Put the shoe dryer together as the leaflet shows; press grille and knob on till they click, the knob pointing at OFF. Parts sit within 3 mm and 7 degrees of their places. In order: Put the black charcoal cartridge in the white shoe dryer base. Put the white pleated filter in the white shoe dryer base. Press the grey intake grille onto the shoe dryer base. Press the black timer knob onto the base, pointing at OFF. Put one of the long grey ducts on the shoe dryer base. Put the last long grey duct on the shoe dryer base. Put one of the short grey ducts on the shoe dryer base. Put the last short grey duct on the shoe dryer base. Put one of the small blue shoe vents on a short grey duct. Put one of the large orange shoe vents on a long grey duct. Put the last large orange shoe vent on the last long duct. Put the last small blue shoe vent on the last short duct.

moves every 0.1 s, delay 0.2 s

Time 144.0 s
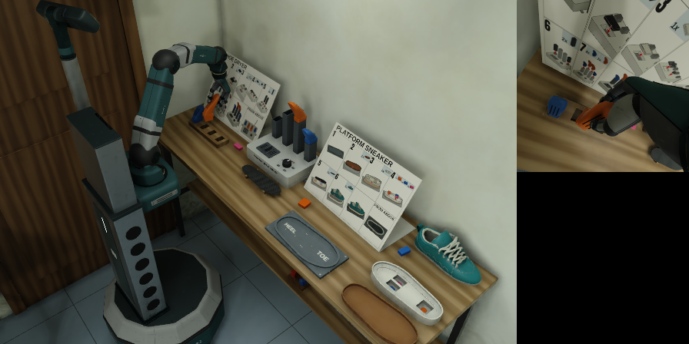C541 R445802728442580485577560520022t515527624i521564626m504564625e412713653

R541475479500545500500
R540475477500545500500
R540476476500545501500
R540475474500545501500
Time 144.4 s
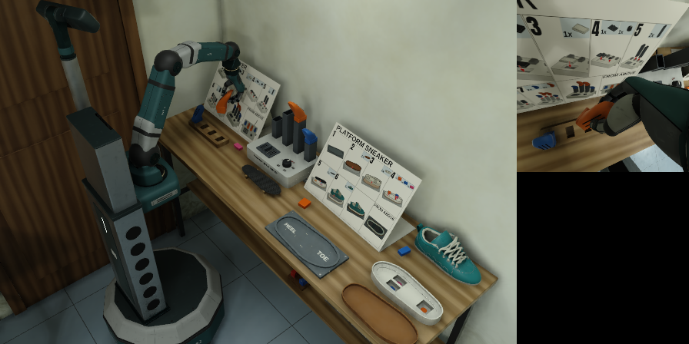C541 R462791721445580523574560470022t515527624i521564626m504564625e415711646

R540475472500545500500
R540475470500545500500
R540475469500545500500
R539475467500545500500
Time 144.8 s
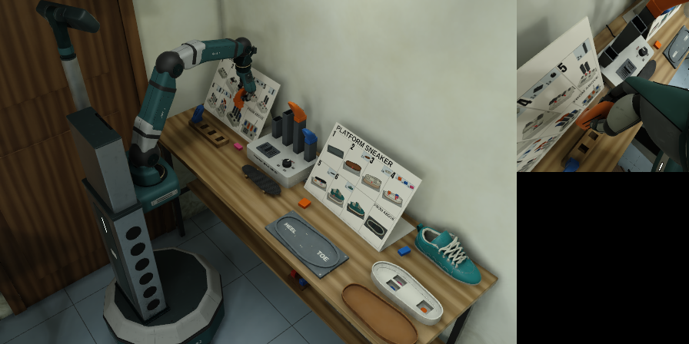C541 R480781711470580552540560431022t515527624i521564626m504564625e418709640

R539475465500545500500
R538475462500544500500
R537476461500544501500
R535478460500542500500
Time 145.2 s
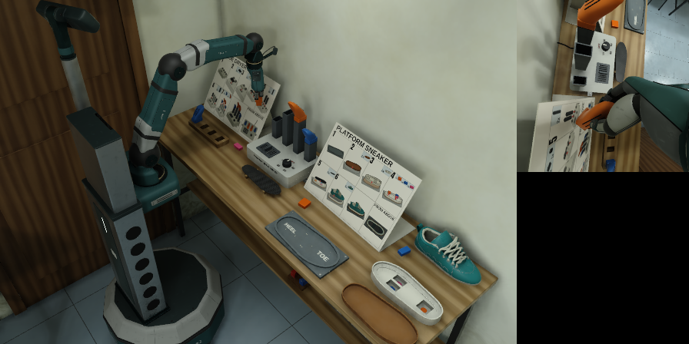C541 R498770698508580560491561421022t515527624i521564626m504564625e422710636

R533481461500539500500
R527488466500532500500
R520496474500523500500
R512502484500513500500
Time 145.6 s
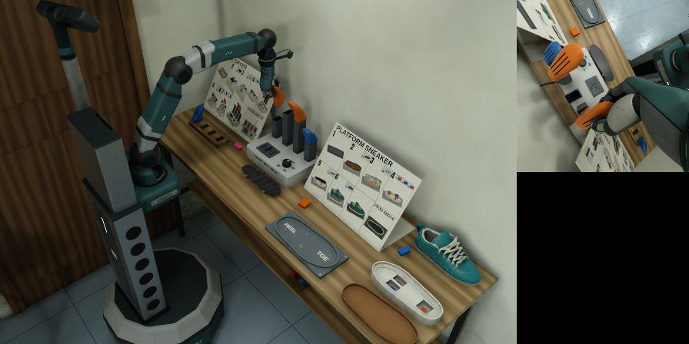C541 R513761681539580546449560439022t515527624i521564626m504564625e428712633

R505502494500506500500
hold
hold
hold
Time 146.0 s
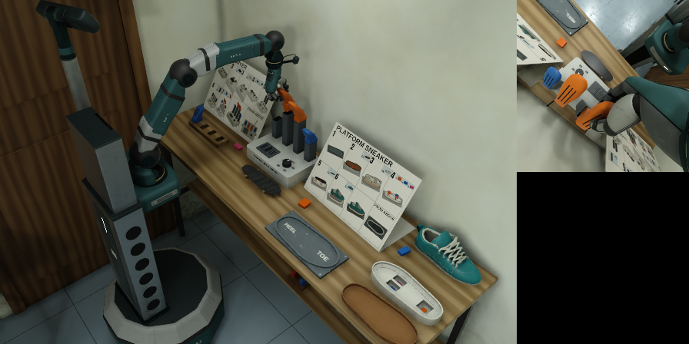C541 R518762675546580539439560449022t515527624i521564626m504564625e430713633

R500502499500501500500
R500505498500502500500
R500506499500502500500
R499506500
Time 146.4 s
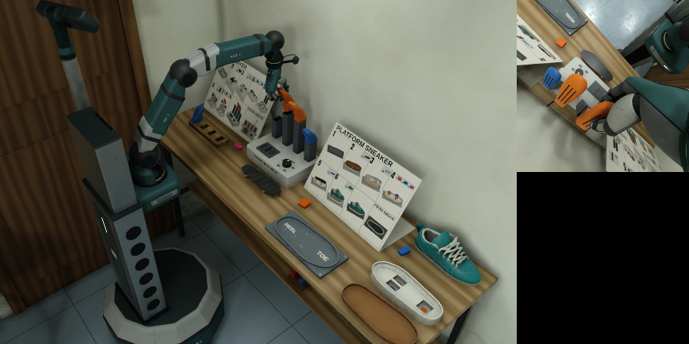C541 R518762675547580538438560449022t515527624i521564626m504564625e430713633

R499509500
R500512500
R500513499
R500512500
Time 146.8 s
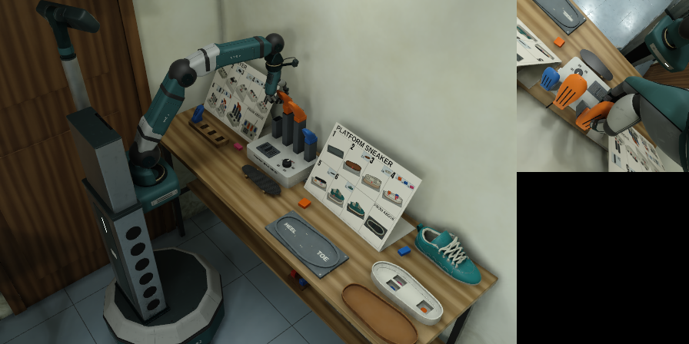C541 R518766675547580538438560450022t515527624i521564626m504564625e429712632

R500508500
R500503500
hold
hold
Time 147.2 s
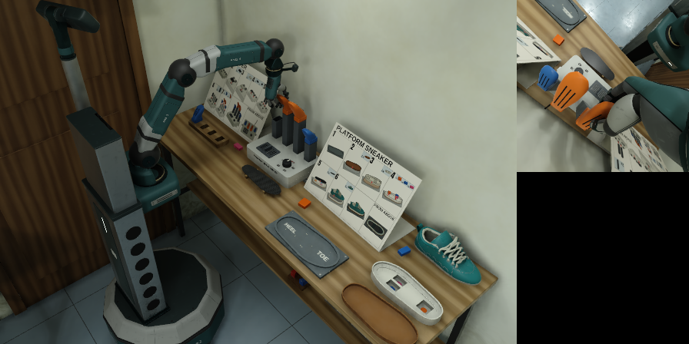C541 R518769675547580538438561450022t515526624i521563626m504563625e429712632

R500501500t502513497i500491497m501497499
R500500500t501504499i500497499m500499499
Rt500499500i500501500m500501500
Rt500497500i500503500m500503500
Rt500496500i500505500m500505500
Rt500486499i500517499m500515500
R496493497t500489499i500514499m500513500
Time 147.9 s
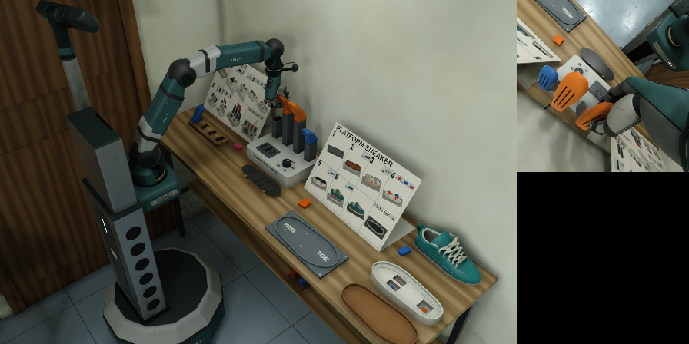C541 R518770675547580538438560450029t515523625i521566626m504566625e429712632

R491485493500501500500t500495500i500508500
R487479490
R486479490500500500500
R486483495500494501500t500501500
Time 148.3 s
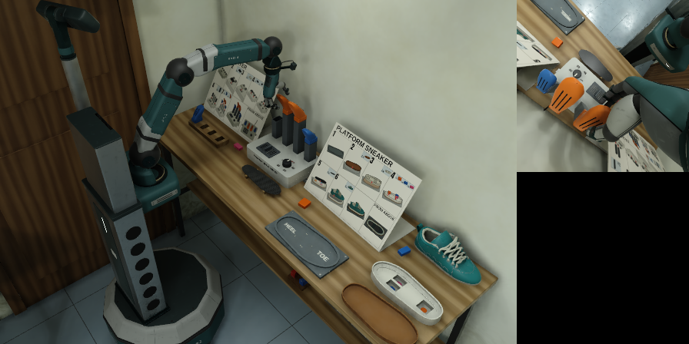C541 R515764672548580537437561451051t515513624i521580626m504579625e426710630

R486490503500487501500
R484500514500477500500
R480509524500468500500
R476515530500460500500
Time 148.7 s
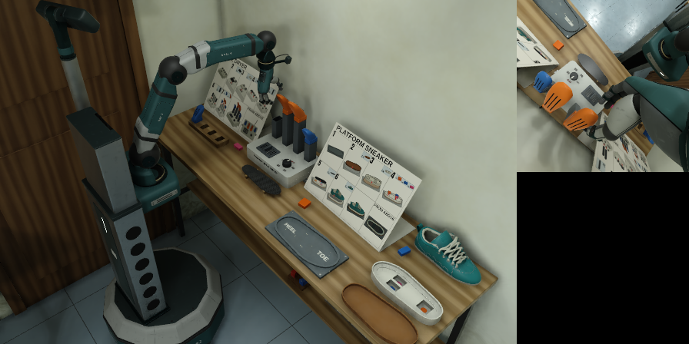C541 R508760673540580545447560440050t515514624i521579626m504579625e421707629

R473519534500456500500
R471521536500455500500
R470522537500455500500
R468523537500454500500
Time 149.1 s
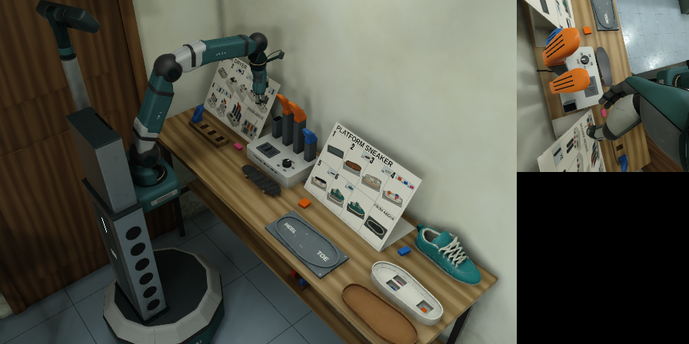C541 R496768688508580560490560421050t515514624i521579626m504579625e417706631

R467523537500454500500
R466523538500454500500
R464524539500454500500
R463525540500454500500
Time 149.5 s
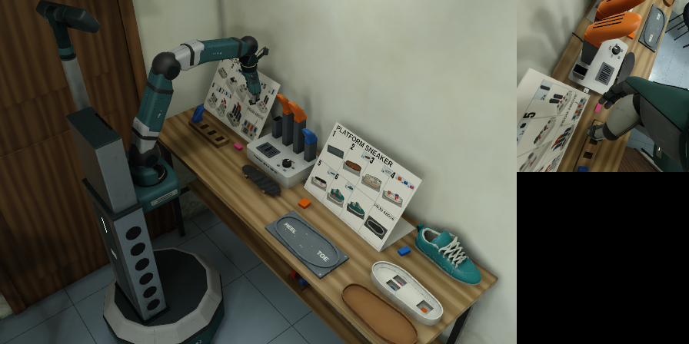C541 R481777703469580552541560431050t515514624i521579626m504579625e416707636

R462525540500455500500
R461526541500455500500
R459526541500455500500
R458527541501455500500
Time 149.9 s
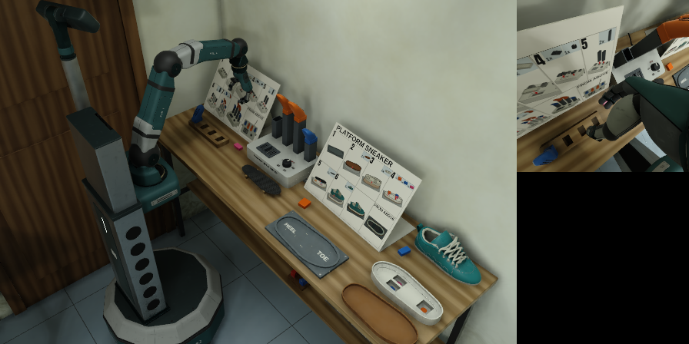C541 R464788718444580522574560470050t515514624i521579626m504579625e415710645

R457527541501455500500
R456528541501457500500
R455528540501458500500
R456528538501462500500
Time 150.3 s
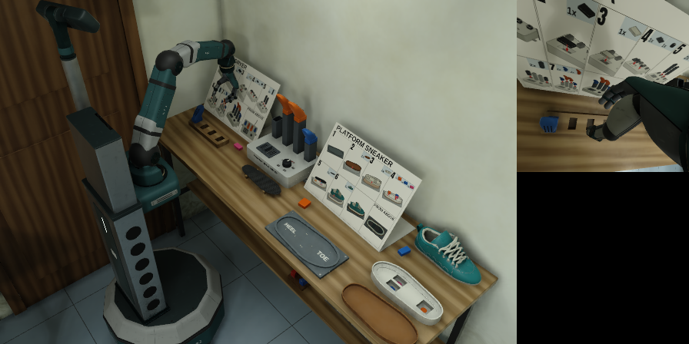C541 R446799733442580484577561521050t515514624i521579626m504579625e413717657

R460528533501466500500
R469525523501475500500
R479519512501485500500
R489510504500494500500
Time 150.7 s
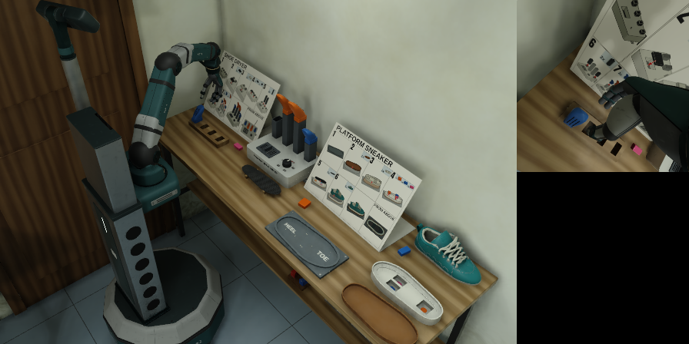C541 R430810746456580459558560555050t515514624i521579626m504579625e409725669

hold
hold
hold
hold
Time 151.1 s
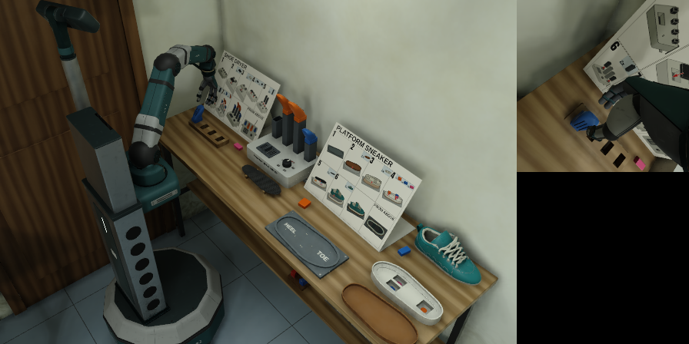C541 R428813747458580456555560558050t515514624i521579626m504579625e408726671

hold
hold
R501500500
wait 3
R495508496
R491517491
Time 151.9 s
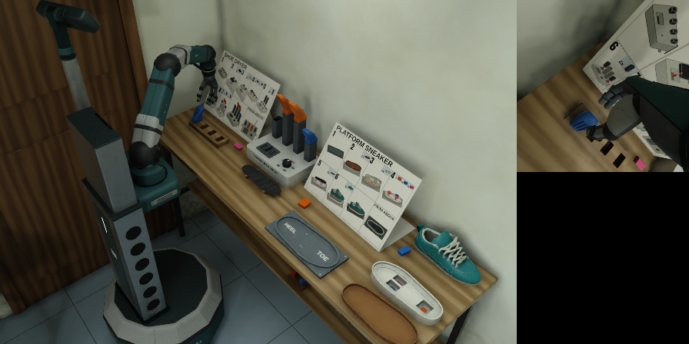C541 R428813747458580456555560558050t515514624i521579626m504579625e408726671

R488522488
R489521488
R491517490
R493512492
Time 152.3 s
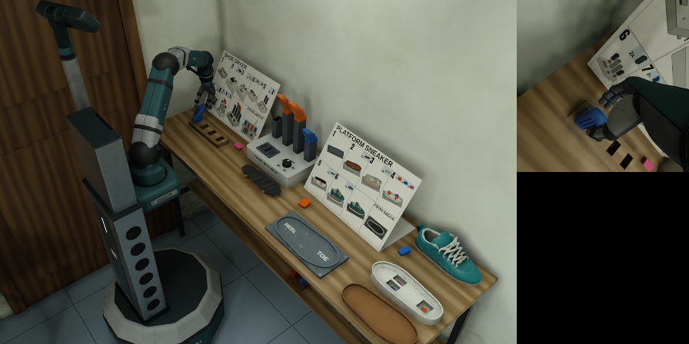C541 R424821743458580456555560558050t515514624i521579626m504579625e407725670

R496507496
hold
hold
hold
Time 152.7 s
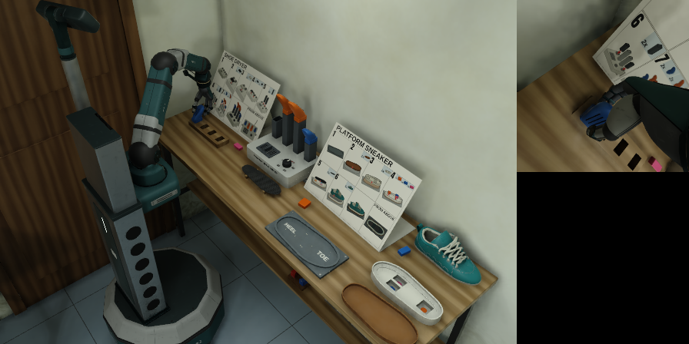C541 R422824741458580456555560558050t515514624i521579626m504579625e406724669

Rt500505500i500494499m500495500
hold
Rt500505500i500495500m500495500
Rt500504500i500496500m500495500
Rt500504500i500496500m500495500
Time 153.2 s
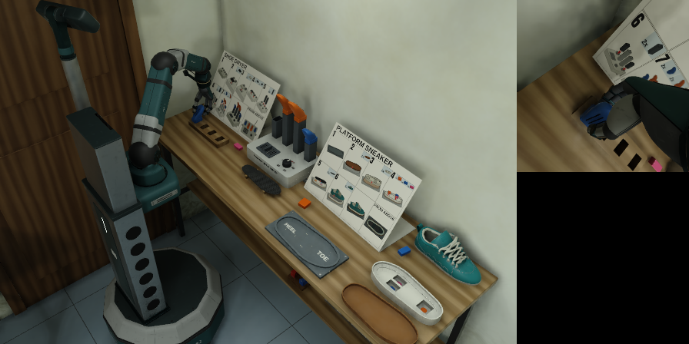C541 R422824741458580456555560558041t515519624i521574625m504575625e406724669

Rt500504500i500495500m500495500
Rt500504500i500496500m500495500
Rt500504500i500496500m500495500
Rt500504500i500495500m500495500
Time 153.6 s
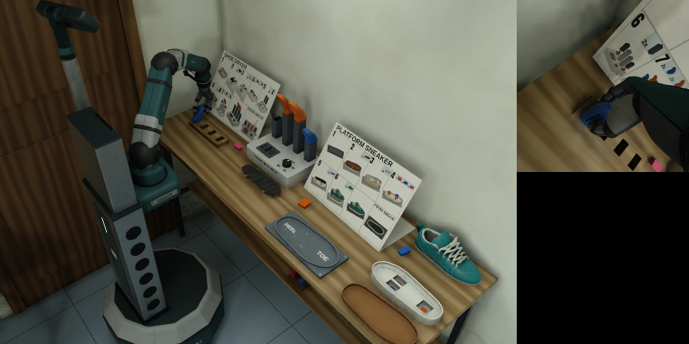C541 R422824741458580456555560558030t515523624i521569625m504568625e406724669

Rt500499500i500501500m500495500
Rt500504499i500498499m500500499
Rt501511498i500494499m500499499
Rt501517496i500491498m500497499
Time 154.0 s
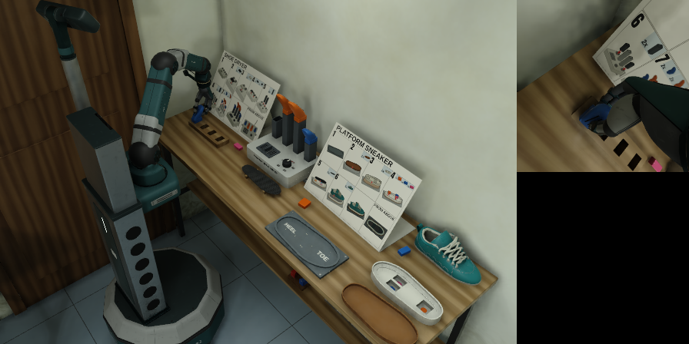C541 R422824741458580456555560558028t515523625i521567625m504565625e406724669

Ri499490497m500495498
R500497499t501516496i499488497m500493498
R500487500500499500500
R502475499500501500500m501494498
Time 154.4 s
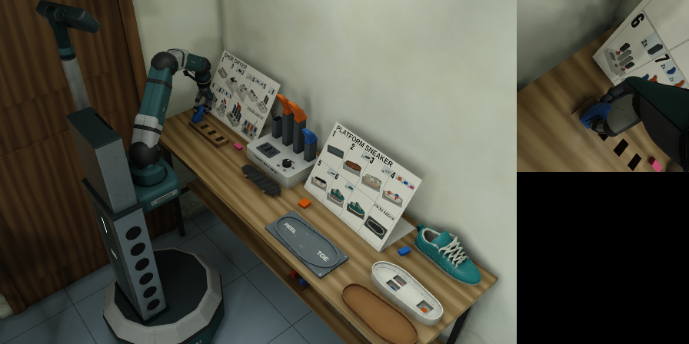C541 R422824741458580456555560558025t515526624i521567625m504565625e406724669

R509471494500511500500i500489497
R518473488500523500500
R527477481500534500500
R532479476500541500500
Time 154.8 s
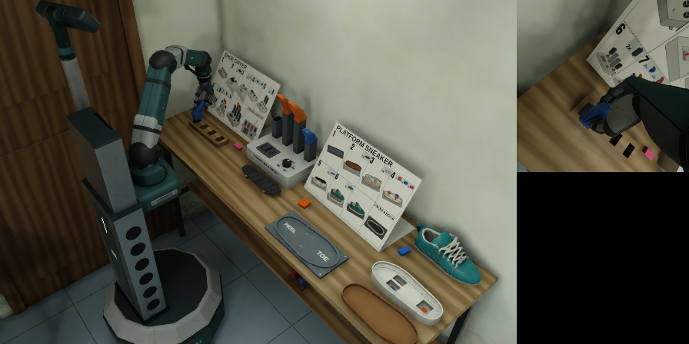C541 R425814738452580463563560549024t515526624i522566626m504565625e406719664

R535481473500545500500
R535482472500545500500
R535483471500545500500
R536483471500546500500
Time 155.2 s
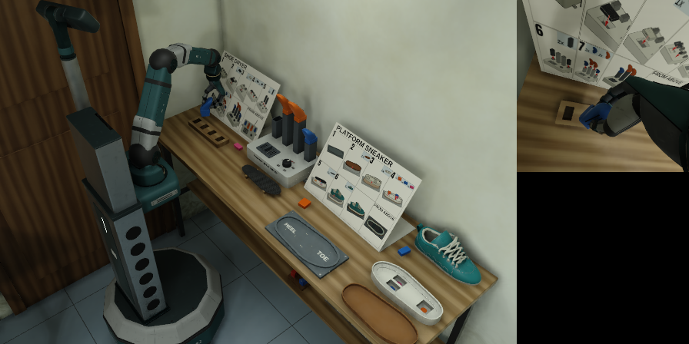C541 R439806729440580498580560503024t515526624i522566626m504565625e409712653

R536483470500546500500
R536484470499545501500
R537484470499545501500
R538484471500546500500
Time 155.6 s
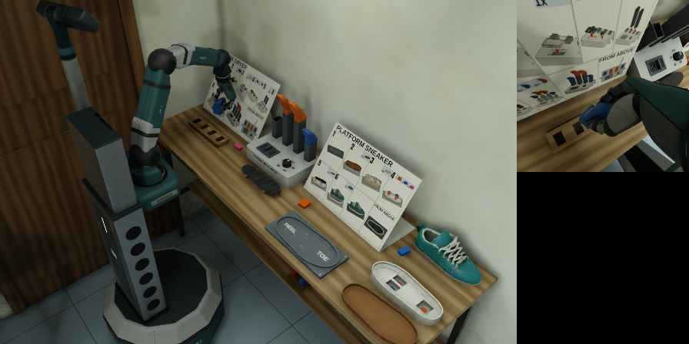C541 R454799719451580535565560454024t515526624i522566626m504565625e410708643

R538484471500546500500
R539484472500546500500
R542484473500545500500
R545483473500546500500
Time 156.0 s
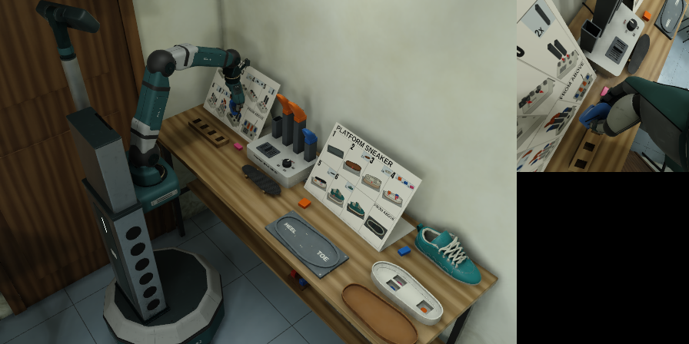C541 R471792707483580558523560424024t515526624i522566626m504565625e411706637

R547484473500545500500
R549485475500545500500
R550489478500542500500
R549492483500536500500
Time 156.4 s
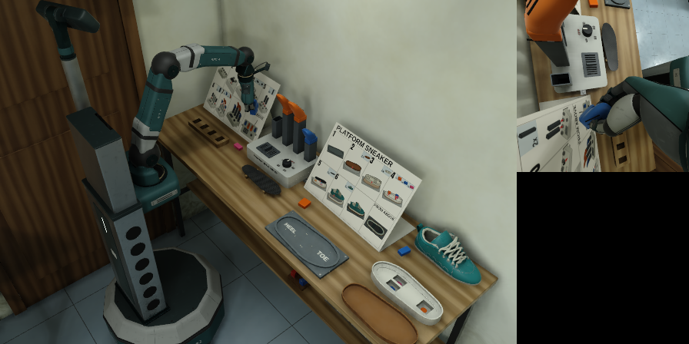C541 R492785696521580557472560425024t515526624i522566626m504565625e417708635

R539499489500526500500
R528505495500516500500
R514505499t503516496
hold
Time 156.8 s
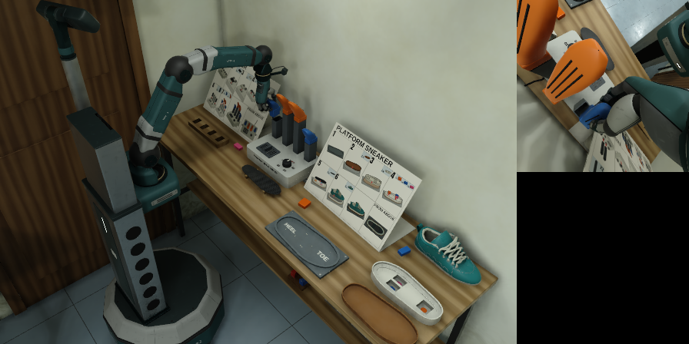C541 R509784691541580544445560442024t515526624i522566626m504565625e427713638

R500499500501500499500
hold
hold
R498503499500500500500
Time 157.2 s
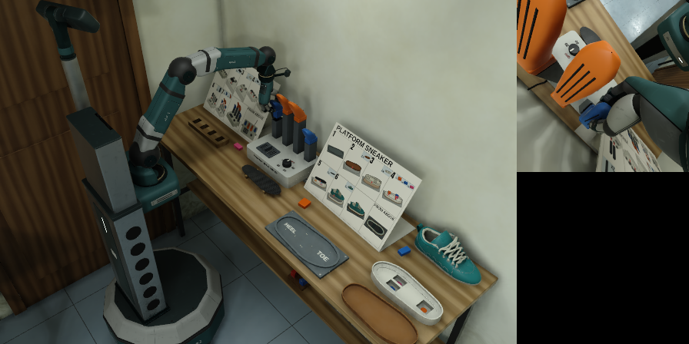C541 R510785691543579543445561443024t516526624i522566626m504564625e428714638

R497506499
R498507499
R500507500
R500508500
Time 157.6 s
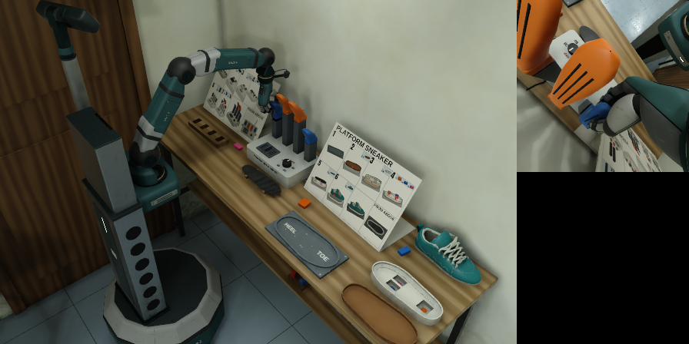C541 R510786691543579543445561443024t516526624i522566626m504564625e428713638

R500508500
R500508500
R500509500
R500509500
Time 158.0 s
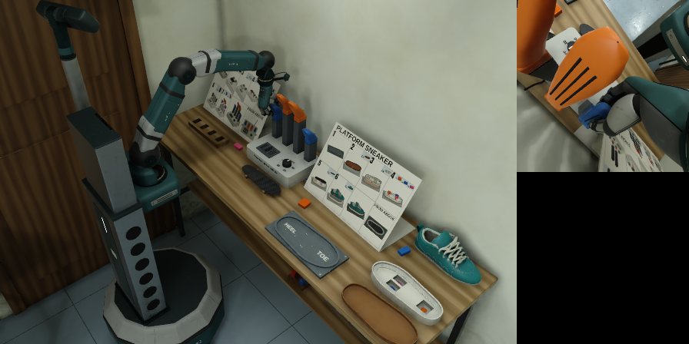C541 R510790691542579543444561443024t516526624i522566626m504564625e428714639

R500508500
R500505500t501516496
hold
R500502500
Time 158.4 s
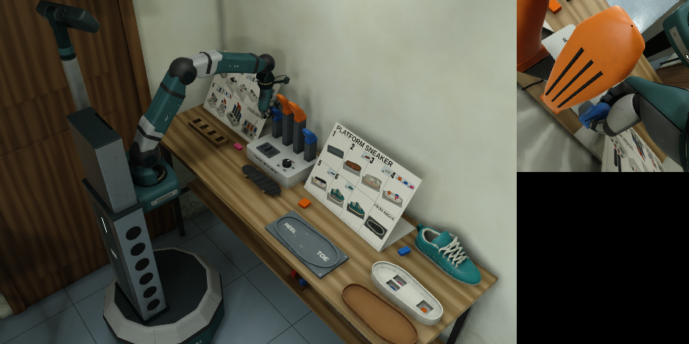C541 R510793691543579543445561443024t516525624i522566625m504564625e428714639

hold
Rt500513497i499492498m500497499
Rt500504499i500497499m500499499
R500501500t500499500i500501500m500501500
Rt500497500i500504500m500504500
Rt500496500i500506500m500506500
Rt500485500i500517500m500517501
R500498499t500480500i500520500m500522501
R496492495500501500500t500486500m500517500
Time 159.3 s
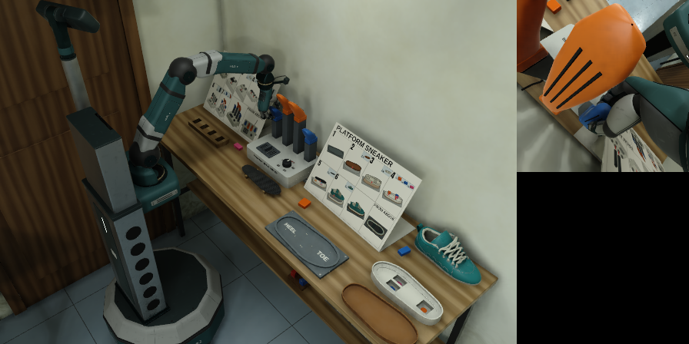C541 R509793691543579543445561443035t516520625i522571625m504569625e428714639

R491484491
R487478488
R485476486500501500500t499500500
R477475480
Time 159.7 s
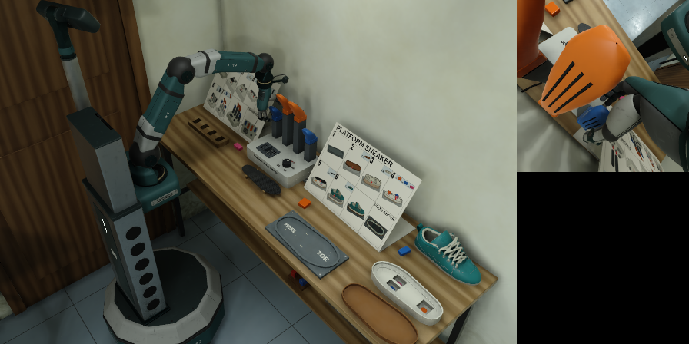C541 R507789688543579543444561444070t516504625i522589625m504589625e424711636

R467476474
R460482469500501500500
R460492469
R470504477499501501500
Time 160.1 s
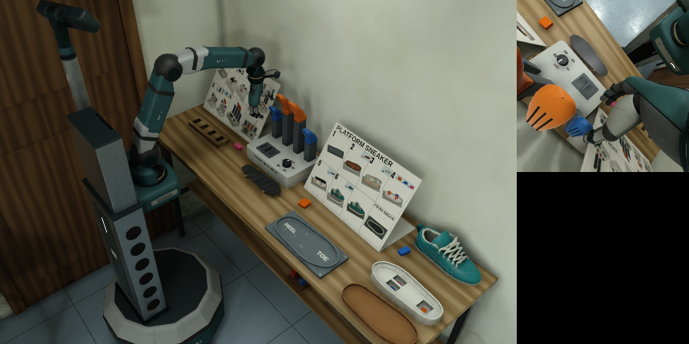C541 R496779679544579543444561444071t515504625i522589625m504590625e411703627

R483512487
R494512495
R498505498
hold
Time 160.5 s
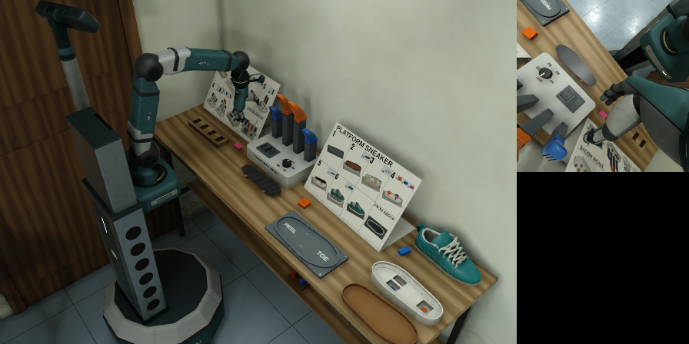C541 R486781671544579542443561445071t515504625i522589625m504590625e403701621

hold
hold
hold
hold
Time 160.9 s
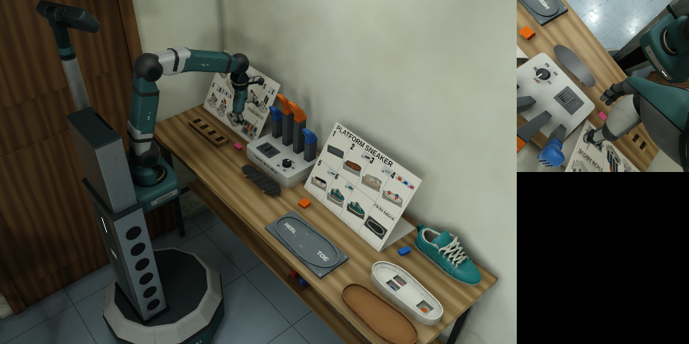C541 R485781671544580542443561445071t515504625i522589625m504590625e403701621

hold
hold
hold
hold
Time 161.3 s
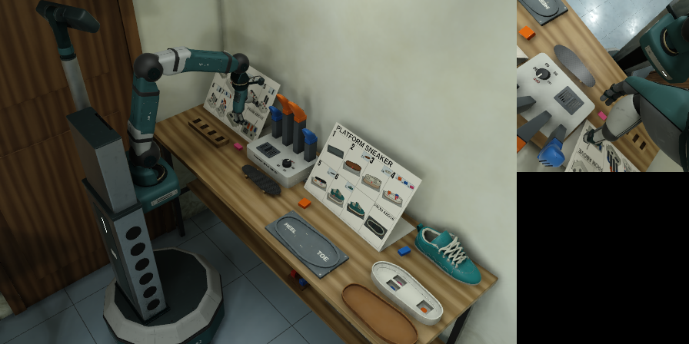C541 R485781671544580542443561445071t515504625i522589625m504590625e403701621

hold
hold
hold
hold
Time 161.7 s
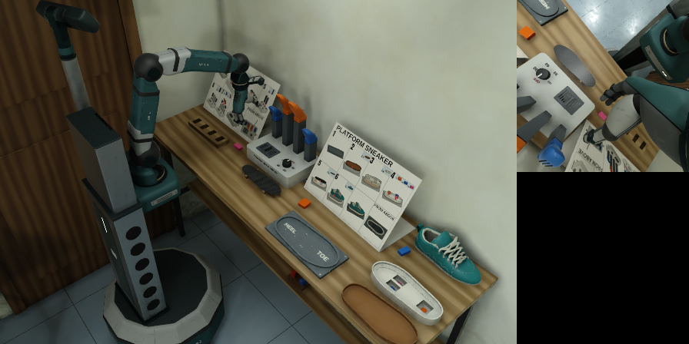C541 R485781671544580542443561445071t515504625i522589625m504590625e403701621

done
